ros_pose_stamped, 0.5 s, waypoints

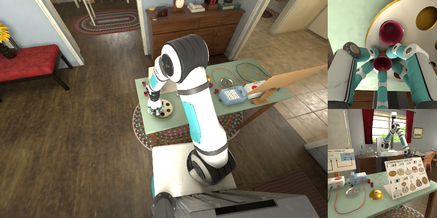R 494 184 46, 0 0 -100, -68 -73 0, 33, tips 0 -24 146, 23 -7 146, 15 20 147, -14 20 146, -23 -7 146. Base. Camera 11 180 836, 52 -6 -85, -12 -99 0
pose: {position: {x: 0.4943, y: 0.1839, z: 0.0458}, orientation: {x: -0.930, y: 0.367, z: 0.000, w: 0.000}}
gripper: {position: 0.0332}
thumb: {thumb_x: 0.0000, thumb_y: -0.0243, thumb_z: 0.1460}
index: {index_x: 0.0235, index_y: -0.0069, index_z: 0.1463}
middle: {middle_x: 0.0150, middle_y: 0.0198, middle_z: 0.1469}
ring: {ring_x: -0.0142, ring_y: 0.0201, ring_z: 0.1464}
little: {little_x: -0.0229, little_y: -0.0073, little_z: 0.1465}
base: {forward: 0.0000, left: 0.0000, turn_left: 0.000}

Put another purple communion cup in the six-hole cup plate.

pose: {position: {x: 0.4948, y: 0.1839, z: 0.0464}, orientation: {x: -0.928, y: 0.372, z: 0.001, w: 0.001}}
gripper: {position: 0.0413}
thumb: {thumb_x: 0.0000, thumb_y: -0.0279, thumb_z: 0.1460}
index: {index_x: 0.0273, index_y: -0.0088, index_z: 0.1463}
middle: {middle_x: 0.0172, middle_y: 0.0231, middle_z: 0.1469}
ring: {ring_x: -0.0160, ring_y: 0.0225, ring_z: 0.1464}
little: {little_x: -0.0272, little_y: -0.0086, little_z: 0.1464}
base: {forward: -0.0001, left: -0.0003, turn_left: 0.000}
